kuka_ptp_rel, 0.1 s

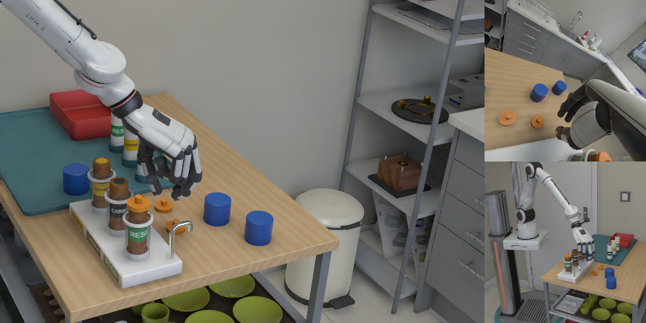R joints 28 17 119 -62 18 69, 567 -300 127, 0 -1 -100, 66 -76 1, 19, tips 21 46 176, 34 86 178, 8 86 178, -14 59 90, -30 55 84. Torso joints 556. Base. Camera -385 -1318 915, 67 58 -46, 68 -73 8

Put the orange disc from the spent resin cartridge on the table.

PTP_REL {A1 1.32, A2 -1.95, A3 0.79, A4 7.36, A5 -0.72, A6 -8.97}
GRIP(19.0)
